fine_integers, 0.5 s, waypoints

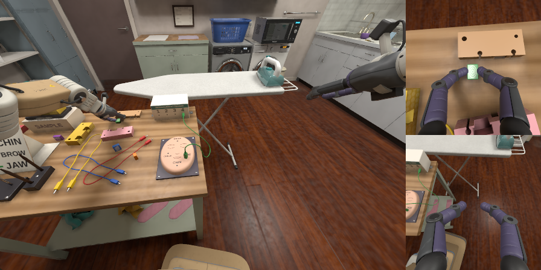R 479 -238 291, 69 18 -70, 25 -97 0, 26, tips 0 -22 146, 0 21 146. L 629 540 15, 55 13 -82, 23 -97 0, 15, tips 0 15 145, 0 -17 146. Base. Camera 113 12 461, 72 10 -69, 14 -99 0
47861,-23823,29063,-27846,-3556,-11745,2615,0,-2165,14598,0,2110,14635,62887,54012,1504,-29129,-3428,-9090,1541,0,1498,14489,0,-1703,14593,0,0,0

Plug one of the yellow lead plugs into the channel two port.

47862,-23800,29074,-27843,-3552,-11746,2592,0,-2174,14596,0,2100,14631,62739,53977,3692,-29223,-3467,-9063,41,0,-930,13272,0,2002,12484,-1,1,1
